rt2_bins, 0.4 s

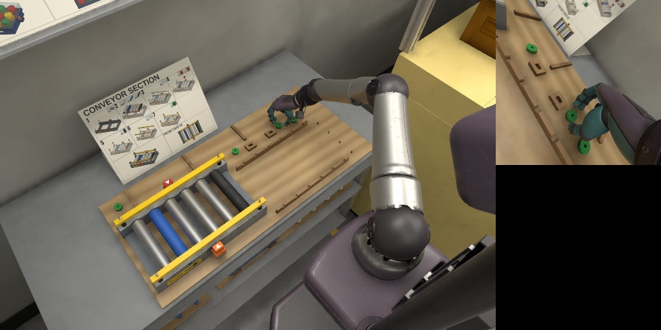R 670 -236 48, 3 2 -100, 88 47 3, 34, tips 15 23 124, 23 71 125, 7 71 125, -10 40 66, -22 39 59. Base. Camera 8 420 1130, 44 -33 -83, -61 -79 -1

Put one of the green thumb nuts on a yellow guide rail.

0 128 128 116 128 128 128 165 128 128 128 128 128 128 128 128 128 128 128 128 128 128 128 128 128 128
